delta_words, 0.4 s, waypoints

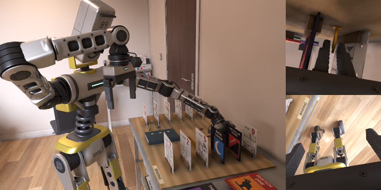R -80 205 674, 0 100 0, -54 0 -84, 110. L 443 555 956, 37 56 -74, 89 -1 45, 13. Base. Camera 604, -1 27 96, 100 5 0

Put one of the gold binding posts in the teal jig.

R right 0 L right 2 down 3 near 3 tipaway 0 B500500500
